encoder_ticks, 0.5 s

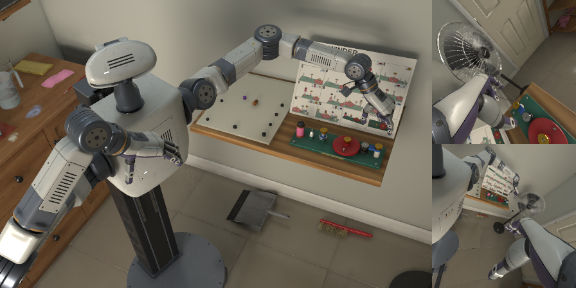R joints -67 130 126 118 -49 89 -172, 299 -118 458, -1 0 -100, 18 98 0, 96, tips 15 -12 123, 21 106 124, 4 106 125, -13 107 122, -28 104 102. L joints 27 95 -31 81 100 -50 -12, 490 647 165, 0 4 -100, -100 -4 0, 52, tips 15 -2 125, 16 -95 125, 7 -43 74, -10 -40 66, -22 -39 60. Torso joints 695. Base. Camera 935 -439 1186, -55 46 -70, 70 71 -9
1291,3524,3483,3392,1496,3056,89,96,15,-12,123,21,106,124,4,106,125,-13,107,122,-28,104,102,2352,3127,1692,2967,3185,1484,1911,52,15,-2,125,16,-95,125,7,-43,74,-10,-40,66,-22,-39,60,695,0,0,2048

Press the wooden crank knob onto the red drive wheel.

1291,3524,3483,3392,1496,3056,88,96,15,-12,123,21,106,124,4,106,125,-13,107,122,-28,104,102,2428,3217,1721,3006,3318,1271,1678,19,15,-24,124,15,-70,125,7,-43,74,-10,-40,66,-22,-39,60,695,0,0,2048
